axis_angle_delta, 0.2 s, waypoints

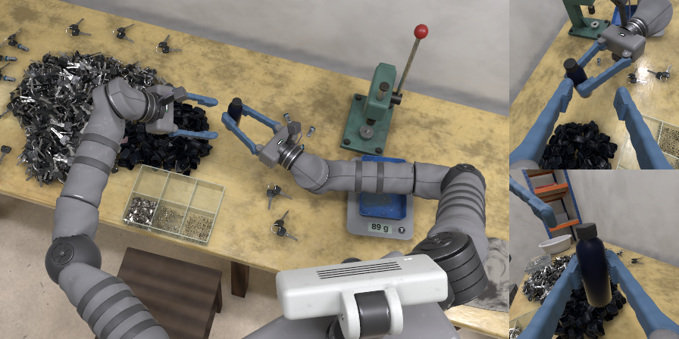R 635 -141 945, 93 37 6, 37 -92 -10, 28. L 614 -67 1014, -17 -74 -65, -83 46 -31, 60. Camera -55 242 2303, 36 -24 -90, -50 -87 3

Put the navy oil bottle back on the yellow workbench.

right position: 0.3 1.2 0.6; rotation: 0.97 0.22 0.03 7.4; gripper: 0.0
left position: 0.4 0.7 -0.2; rotation: -0.43 0.70 0.57 7.8
